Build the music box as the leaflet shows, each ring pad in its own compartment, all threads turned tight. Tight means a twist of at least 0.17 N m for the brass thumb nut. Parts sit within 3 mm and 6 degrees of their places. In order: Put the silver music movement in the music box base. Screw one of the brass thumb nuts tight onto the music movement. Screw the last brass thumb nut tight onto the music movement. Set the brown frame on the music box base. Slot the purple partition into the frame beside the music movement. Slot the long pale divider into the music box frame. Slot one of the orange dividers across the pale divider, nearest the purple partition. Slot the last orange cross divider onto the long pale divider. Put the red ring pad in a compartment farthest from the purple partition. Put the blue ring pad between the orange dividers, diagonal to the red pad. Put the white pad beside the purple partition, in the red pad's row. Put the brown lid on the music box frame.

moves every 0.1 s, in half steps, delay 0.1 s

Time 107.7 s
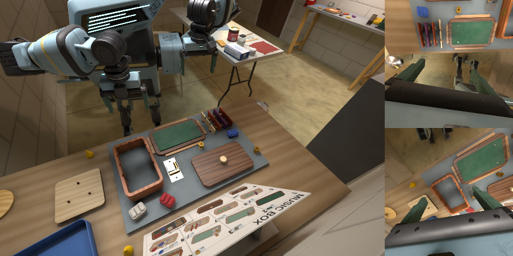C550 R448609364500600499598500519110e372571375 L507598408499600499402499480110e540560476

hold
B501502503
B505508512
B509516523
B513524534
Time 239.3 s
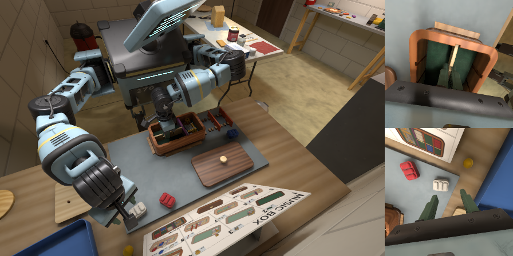C550 R454643288500600500450500413053e399596342 L476660373500600500454500589006e542590408

hold
hold
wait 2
L500490500500500500505
L500478500
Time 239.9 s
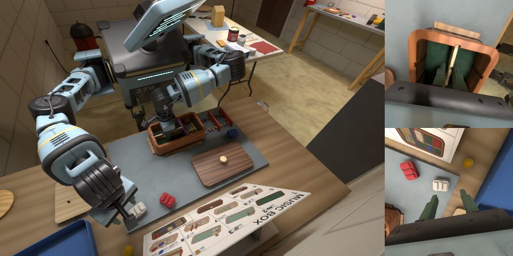C550 R454643288500600500450500413053e399596342 L476660373500600500454500589017e542590408

L499460498
L502446499
L510434503500496500500
L520432508500488500500e515462524
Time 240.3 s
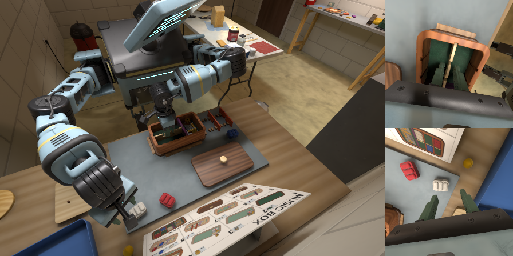C550 R454643288500600500450500413053e399596342 L476651373500600500454500589022e543585411

L538444516500476500500e531464534
L555460525500466500500e547472543
L575476533500456500500e561480553
L588492539500448500500e569486563
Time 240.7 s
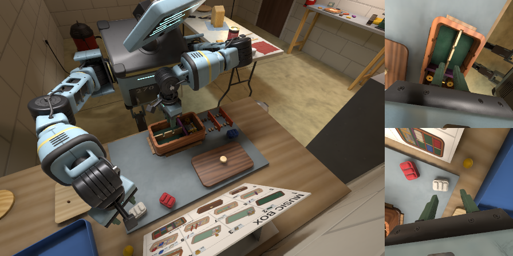C550 R454643288500600500450500413053e399596342 L483640377500600500440500580022e548579417

L595498541500442500500e572490572
L596500543502442499500e569496575
L597500542502442499500e566502579
L597500542499440498500e561502584
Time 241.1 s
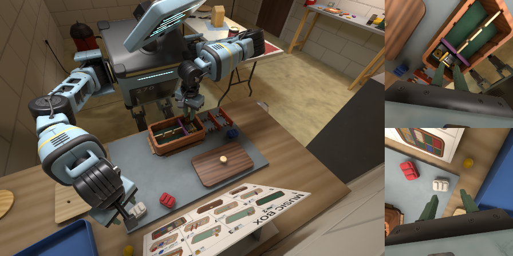C550 R454643288500600500450500413053e399596342 L505639387499600500410499544022e567577437

L596500543499440498500e561520584
L596498543500442500500e560536585
L598500544502442499500e553534590
L597500542502442499500
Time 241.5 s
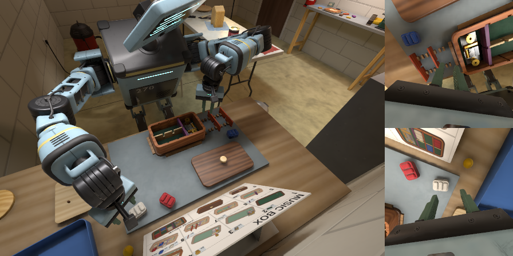C550 R454643288500600501450500413053e399596342 L524639395499600499400499507022e577581451

L588506539499446498500e534538579
L578514536499452498500e528546568
L563528529502462499500e519536553
L545540520502472499500e513530538
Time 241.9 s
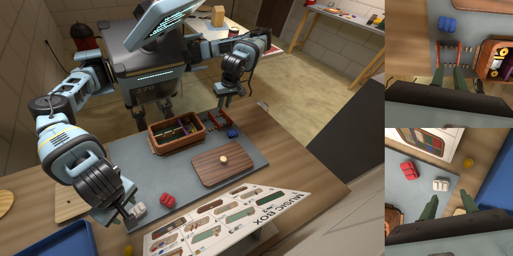C550 R454643288500600500450500413053e399596342 L545641405499600499407499463022e585591472

L525548510500484500500e510528522
L510546505e505522509
L503536501e502514499
L500522500e502508499
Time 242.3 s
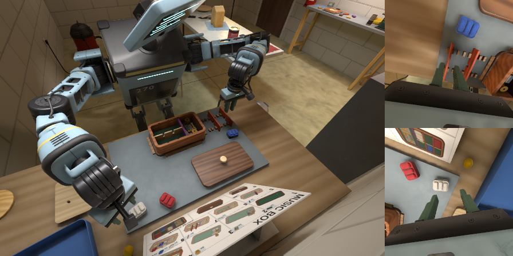C550 R454643288500600500450500413053e399596342 L549650407499600500411499454022e587596475

L499510498e500498500
Le499500498
L500500500
hold
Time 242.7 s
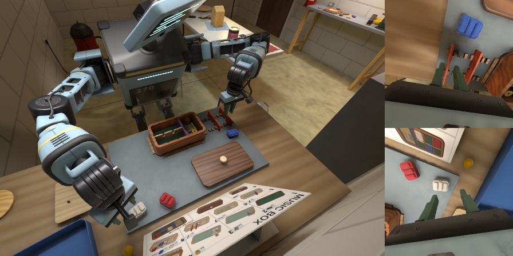C550 R454643288500600500450500413053e399596342 L549653407499600500411499454022e587597474

hold
L501504497
L502512495
L502524495
